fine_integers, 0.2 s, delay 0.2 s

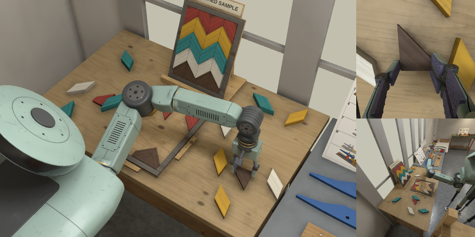R 659 -280 891, 0 0 -100, -12 99 0, 54. Base. Camera -202 -659 2177, 54 40 -74, 57 -82 -3
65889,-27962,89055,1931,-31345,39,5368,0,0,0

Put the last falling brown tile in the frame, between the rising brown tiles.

62970,-19879,92948,11267,-29312,-19,4806,3,14,0
